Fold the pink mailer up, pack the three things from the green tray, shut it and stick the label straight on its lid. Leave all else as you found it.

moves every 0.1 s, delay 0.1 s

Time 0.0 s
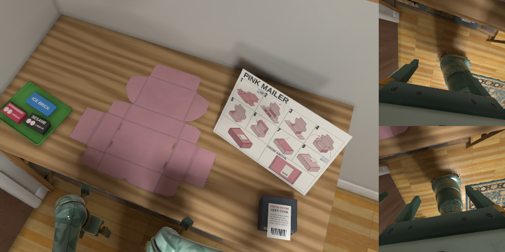C563 R488769282500600500595500468110e553701253 L422791305499600499595500468110e413755237

hold
B501502500
B504508499
B509515497
R498500502 B513522496
B517530495
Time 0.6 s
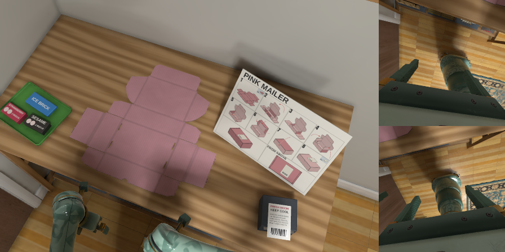C563 R485769285500600501594500467110e551701255 L420791309499600500595501467110e410755240

B520536494
B524542492
L499500500 B526546492
B528549491
B530552491
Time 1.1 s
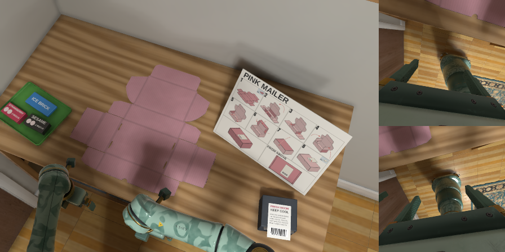C563 R471769304500600501594500465110e537701271 L406791329499600500594500465110e396755258

B530552491
B530553491
B530552491
B528549491
B526547492
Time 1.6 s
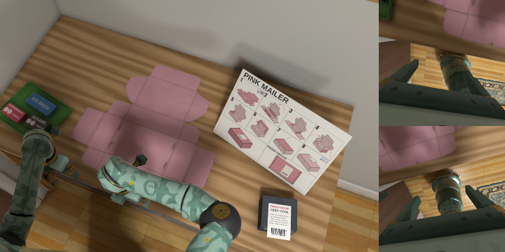C563 R453769328500600500592500462110e518701293 L389791356500600499592500462110e377755285

B523541493
B520535494
B517529495
B513523496
B509515497
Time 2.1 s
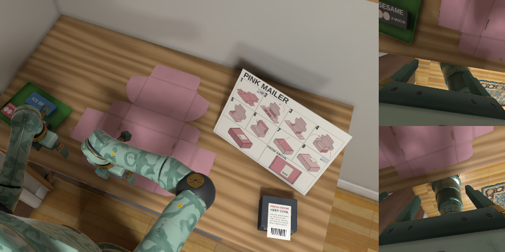C563 R441769345500600500591500459110e504701310 L378791375500600499591500459110e363755306

B504507499
hold
hold
hold
hold
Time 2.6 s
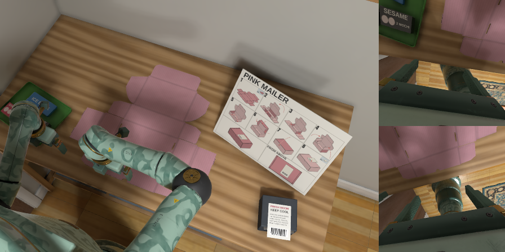C563 R439769347500600501591500459110e502701313 L376791377499600500591500459110e360755310

hold
hold
hold
L502498501
L509495506502502498500
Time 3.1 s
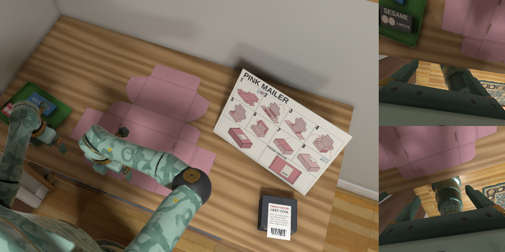C563 R439769348500600500591500459110e502701313 L376791377499600499591500459110e360755310

L522488514504504495500e499498513
L535479521506506493500e499496523
L547471525507508491500e501493531
L556464526508511489500e502489537
L562456524508513489500e501484544
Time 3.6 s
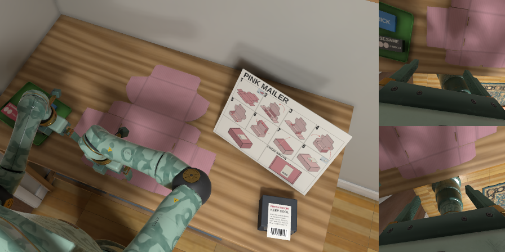C563 R439769348500600500591500459110e502701313 L394781387511599509586495449110e361753319

L563452519507514489500e500479549
L562450512506515490500e499473552
L555453505504514493500e498468552
L546456500502513496500e496461552
L533463498499510499500e493455549
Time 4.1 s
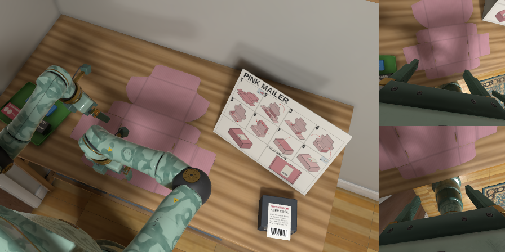C563 R439769348500600500591500459110e502701313 L426756396529595514569490428110e361741345

L519469498497506502500e490451545
L506474500496502505500e487448541
L493480504494498507500e485447534
L483482509493493507500e481446528
L476483513493489507500e481447522
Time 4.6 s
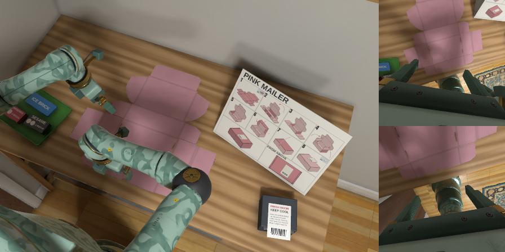C563 R439769348500600500591500459110e502701313 L431742397521597507567491426110e355714368

L471482515493486507500e480451516
L470482516493484506500e482455511
L471483516494483504500e482460507
L473484514495484503500e482465503
L476486512495485502500e485472501
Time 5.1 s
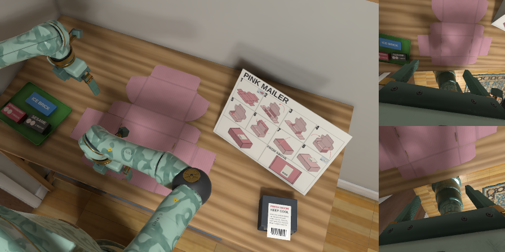C563 R439769348500600500591500459110e502701313 L416733405511599500585491449110e345689376

L481488510496488501500e489480500
L487492506498492500500e493488500
L493495503499495500500e494493499
L497498501
hold
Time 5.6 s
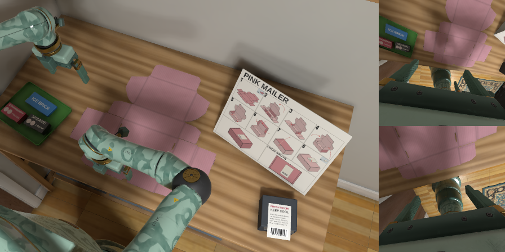C563 R439769348500600500591500459110e502701313 L408728409510599496593489465110e339679376

hold
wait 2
R498500499500501501500
R494500498499501503500
R491500496498502506500e501501499
R487500495497504508500e501500499
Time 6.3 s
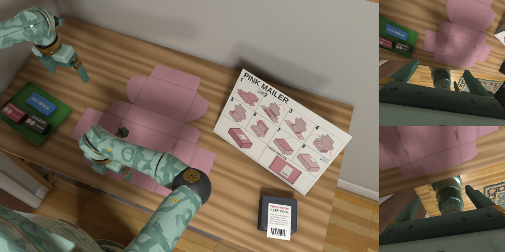C563 R438769347498600500591502458110e502702313 L408728409510599496593489464110e339679376

R484500494496505510500e502502498
R480499494495506512500e501504498
R477498494494508514500e502505497
R473495494494510516500e503505496
R470492494493512519500e503506495
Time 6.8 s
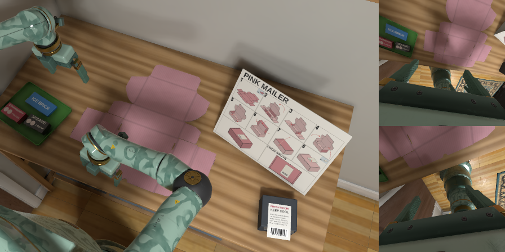C563 R429769344478597493584515449110e502703312 L408728409510599496593489464110e339679376

R468488496491514521500e503506495
R466484499490517523500e503507495
R466479503489519524500e504508494
R467473508487522526500e504509493
R470469514485525527500e503509493
